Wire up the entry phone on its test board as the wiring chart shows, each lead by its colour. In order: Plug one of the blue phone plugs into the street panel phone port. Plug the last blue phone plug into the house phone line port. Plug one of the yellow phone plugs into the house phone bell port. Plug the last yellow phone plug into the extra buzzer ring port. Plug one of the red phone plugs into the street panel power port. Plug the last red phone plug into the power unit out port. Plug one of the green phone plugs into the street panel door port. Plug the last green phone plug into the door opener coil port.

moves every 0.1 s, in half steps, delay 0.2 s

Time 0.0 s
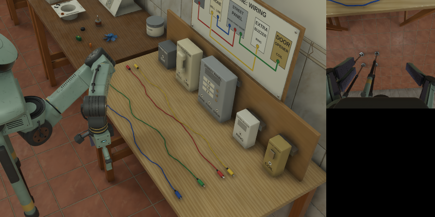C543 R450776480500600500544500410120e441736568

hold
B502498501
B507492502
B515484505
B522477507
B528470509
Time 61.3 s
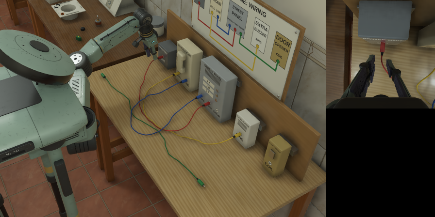C543 R487788655515597521563508423030e411756589

R431504475499446502500
R433502476499448502500e449484481
R431502475499446502500
R433502476499446502500
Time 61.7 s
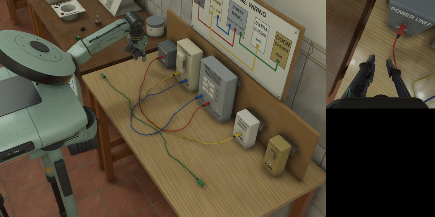C543 R473789650505597526588508452030e398754585

R432504478497446501500
R433502476497450501500
R431502475499448502500e465488480
R433502476498448503500e465482476
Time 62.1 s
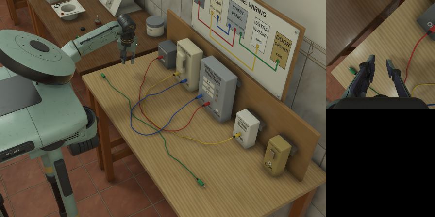C543 R458789645495597525599508490030e389753581

R433506476498446503500
R436512476499448502500
R441518478499450502500
R447524480499454502500e475486479
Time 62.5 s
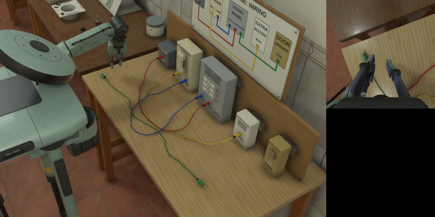C543 R442791639483597520594510533030e381751576

R460522485499464502500e484472480
R474512490499476502500e490478485
R487506495500488500500
hold
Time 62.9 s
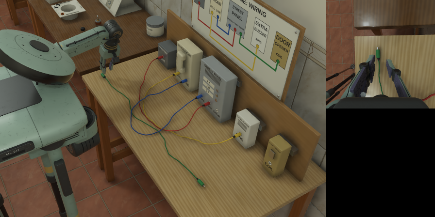C543 R435795636478596515584511554030e377747572

hold
hold
R496514503500500500492
R493528505500498500500
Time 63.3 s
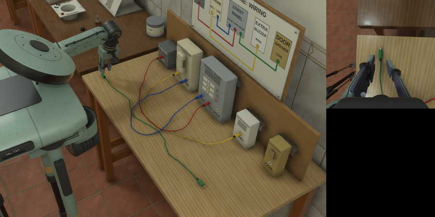C543 R434795636478596515583510555030e377747572

R493532505
R494530503
R494526503
R494522503
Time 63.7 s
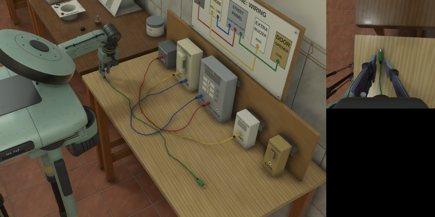C543 R433801637478596515582510556022e375751572

R496520503
R496518503e498502499
R498510503
hold
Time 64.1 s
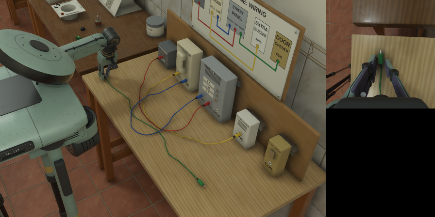C543 R432806637478596515582510556022e375753572

R500502500
R500502500500498500478
hold
hold
hold
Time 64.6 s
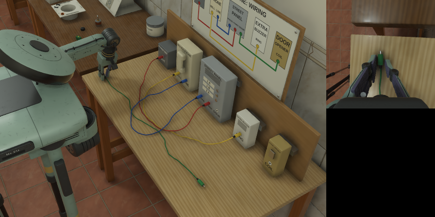C543 R431806637478596514582510557019e375752572

R500502500
hold
hold
hold
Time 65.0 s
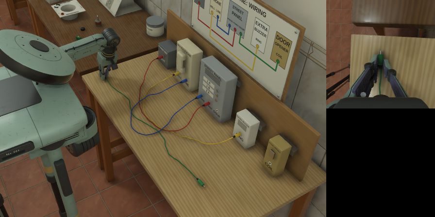C543 R431806637478596514582510557013e375752572

R500476500498508499500
R506450497498518499500
R533440475499530497500
R565448449501540498500e506474494
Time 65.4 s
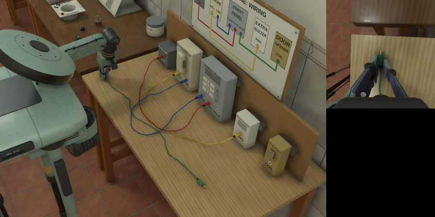C543 R431803637479597514584510553013e374751571

R591468432501544498500e514482503
R599488425499542497500e523492513
R607496420497542496500e530496519
R604498421497540496500e537496523
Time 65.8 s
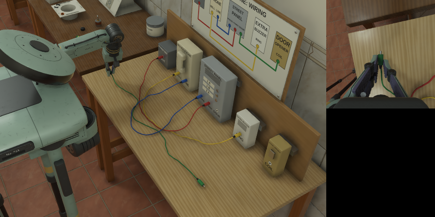C543 R447793626486597521596509527013e377747572

R607498420497540496500e544496527
R605496419497540496500e552498529
R606496417497542496500e560496529
R608498418498542495500e568498529
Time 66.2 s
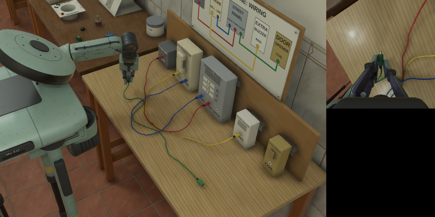C543 R469793609494597523600507497013e387746577

R607496420498540495500e576498529
R608496418497542496500e584496526
R605498419499542497500e589496522
R604498421500540496500e590498519
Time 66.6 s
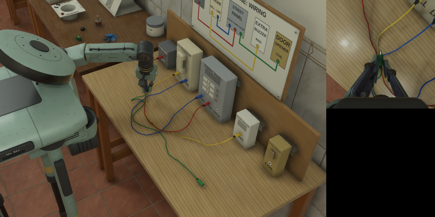C543 R492792591503597523594505466013e403745584

R604496421498540495500e593498513
R605496419498540495500e599500507
R602496420500540496500e600502501
R604496421500540496500e603504496
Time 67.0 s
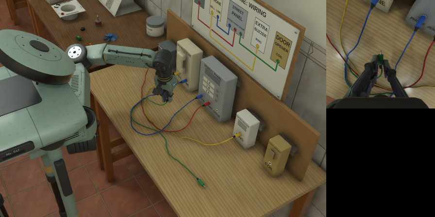C543 R515791574512597520579502439013e425744587

R598496427497538496500e597504490
R590500438497534496500e586506486
R574506466500522496500
R561512493502512497500
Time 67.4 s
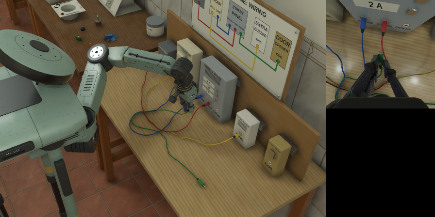C543 R537790557519597514558501419013e446744584

R549514514
R538514522
R520510513498500499500
hold
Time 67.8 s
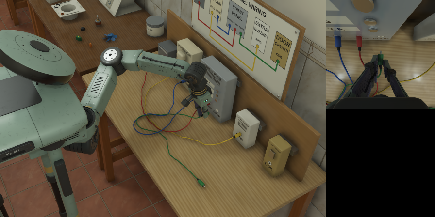C543 R551793556521597513551500414013e455747583

hold
hold
R502500501
hold
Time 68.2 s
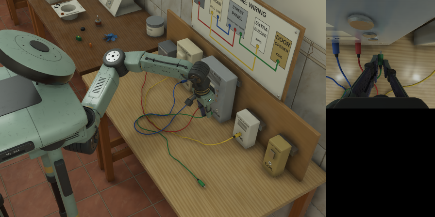C543 R551794557522597512551500414013e455748583

R500500500
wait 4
R502500501
R509500505
R516502509
